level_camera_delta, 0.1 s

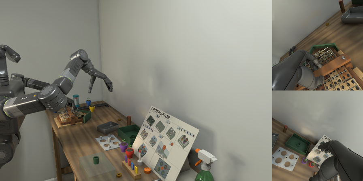R -211 330 1301, 0 100 0, 93 0 37, 96, tips 15 -12 123, 21 106 124, 4 106 125, -13 107 122, -28 104 102. L -538 625 1786, 4 100 -2, -89 3 -45, 20, tips 16 -28 124, 24 -62 126, 6 -62 125, -10 -43 56, -22 -42 51. Base. Camera 713, 0 25 97, 100 1 0

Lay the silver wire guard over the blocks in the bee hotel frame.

R500500500500500500500t500500500 L500504501499500500485t500487497i499506498m500504498r500501500l501500501 B500500500
